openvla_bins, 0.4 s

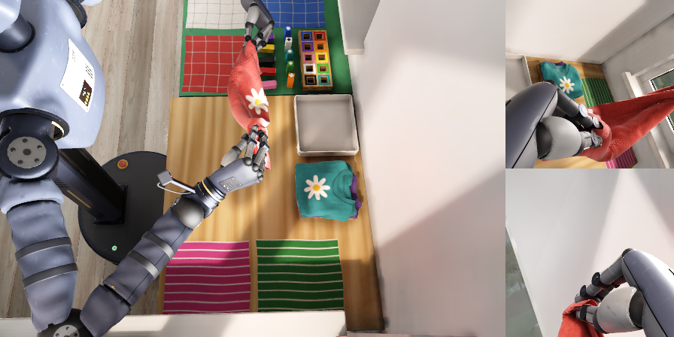R 4 -74 844, 39 -84 38, 73 3 -68, 0, tips 14 38 126, 24 50 126, 5 51 126, -10 43 56, -22 42 51. L -10 -309 1015, -39 92 -10, -89 -40 -21, 0, tips 14 -43 125, 23 -51 126, 3 -51 127, -13 -47 122, -28 -49 109. Base. Camera 1985, 1 -37 -93

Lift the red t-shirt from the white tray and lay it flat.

126 143 158 139 113 129 0 128 128 128 128 128 128 128 128 128 128 128 128 128 128 128 131 116 105 151 174 105 0 128 128 128 128 128 128 128 128 128 128 128 128 128 128 128 128 128 128
